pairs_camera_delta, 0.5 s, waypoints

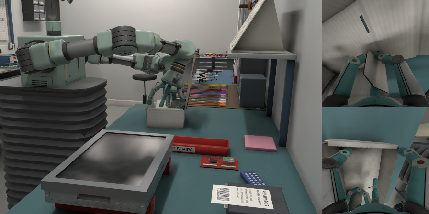R 8 -5 1367, -37 93 7, -84 -37 40, 114, tips 0 -66 147, 56 32 147, -56 32 147. L 67 22 1528, 6 99 13, -4 -13 99, 0, tips 0 6 144, 4 -8 145, -7 -6 146. Base. Camera 404, 1 -97 -24

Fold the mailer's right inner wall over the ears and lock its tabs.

R: position x=+1 y=+9 z=+0 rotation rx=-1.1 ry=-1.0 rz=+0.2 grip=+5 thumb thumb_x=+0 thumb_y=-5 thumb_z=-1 index index_x=+1 index_y=+0 index_z=+0 middle middle_x=-1 middle_y=+0 middle_z=+0 | L: position x=-2 y=+20 z=+7 rotation rx=+0.7 ry=-0.5 rz=+1.3 thumb thumb_x=+0 thumb_y=-10 thumb_z=-5 index index_x=-13 index_y=+13 index_z=-9 middle middle_x=+15 middle_y=+11 middle_z=-10 | base forward=+0 left=+0 turn_left=+0.0
